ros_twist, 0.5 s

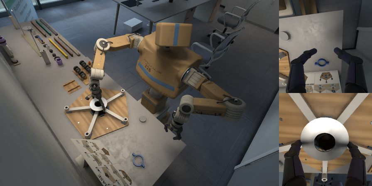R 476 -194 93, 0 0 -100, 0 -100 0, 126, tips 0 -74 146, 0 69 147. L 303 361 188, 0 0 -100, 7 100 0, 47, tips 0 32 146, 0 -32 146. Base. Camera 789 464 1067, -49 -41 -76, -72 69 9

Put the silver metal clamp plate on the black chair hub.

right_twist: {linear: {x: -0.009, y: -0.008, z: -0.024}, angular: {x: -0.02, y: 0.01, z: -0.02}}
right_gripper: {position: 0.112}
right_thumb: {thumb_x: 0.000, thumb_y: 0.000, thumb_z: 0.000}
right_index: {index_x: 0.000, index_y: 0.000, index_z: 0.000}
left_twist: {linear: {x: 0.000, y: 0.000, z: 0.000}, angular: {x: 0.00, y: 0.00, z: 0.00}}
left_gripper: {position: 0.048}
left_thumb: {thumb_x: 0.000, thumb_y: 0.000, thumb_z: 0.000}
left_index: {index_x: 0.000, index_y: 0.000, index_z: 0.000}
cmd_vel: {linear: {x: 0.000, y: 0.000}, angular: {z: 0.000}}
